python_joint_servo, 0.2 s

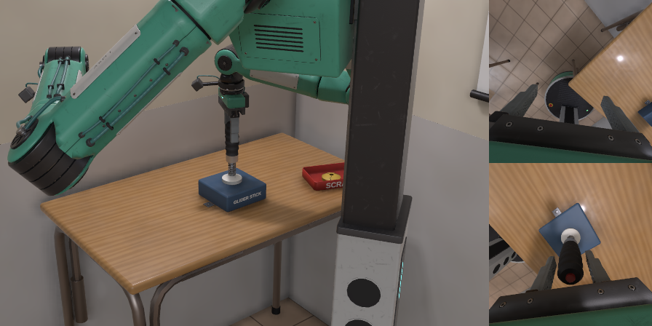R joints -21 16 14 115 20 -98 141, 323 -407 192, 0 0 -100, 56 -83 0, 51. L joints 42 27 -65 104 49 -98 65, 493 89 294, 0 0 -100, 0 -100 0, 110. Torso joints 915. Base. Camera -243 1207 869, 28 -87 -41, -95 -31 1
right.servo_j([-0.358, 0.278, 0.248, 2.015, 0.346, -1.706, 2.456])
right.gripper.move(0.051)
left.servo_j([0.726, 0.472, -1.140, 1.815, 0.850, -1.702, 1.126])
left.gripper.move(0.110)
torso.move(0.915)
base.move(0.000, 0.000, 0.000)

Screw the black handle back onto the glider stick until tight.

right.servo_j([-0.359, 0.283, 0.243, 2.014, 0.349, -1.702, 2.443])
